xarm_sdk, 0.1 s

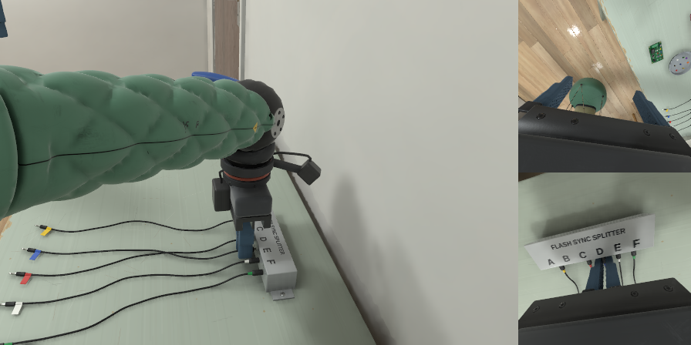R 643 -760 824, -1 0 -100, -70 -71 0, 6. L 687 -83 1035, 0 0 -100, 0 -100 0, 110. Camera 229 -1039 1242, 73 46 -50, 55 -84 4
right.set_servo_cartesian([643.0, -759.9, 823.8, 179.8, 0.4, -44.8])
right.set_gripper_position(50)
left.set_servo_cartesian([686.6, -83.4, 1035.0, -179.9, 0.1, 0.0])
left.set_gripper_position(850)

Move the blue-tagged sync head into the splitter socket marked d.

right.set_servo_cartesian([647.6, -764.0, 823.5, 179.9, 0.0, -44.9])
right.set_gripper_position(0)
left.set_servo_cartesian([686.7, -83.9, 1034.8, -179.9, 0.1, 0.0])
